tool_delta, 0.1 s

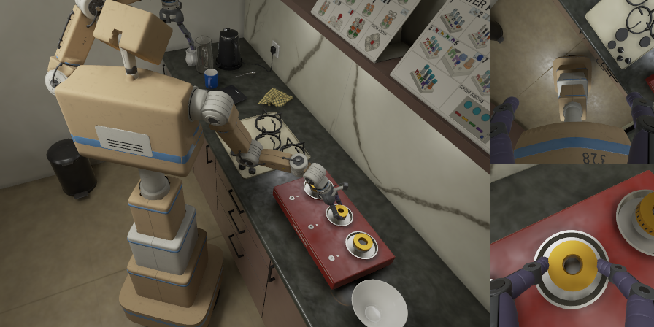R 425 1213 926, 57 82 -8, -13 0 -99, 52, tips 0 -34 146, 0 34 146. L -258 736 1370, 0 100 0, 97 0 -23, 126, tips 0 75 146, 0 -74 147. Base. Camera 1333, 2 72 70, 100 -3 0

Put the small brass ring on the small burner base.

R497500503500500500485t500520495i500468490 L500500500500500500500 B500500500
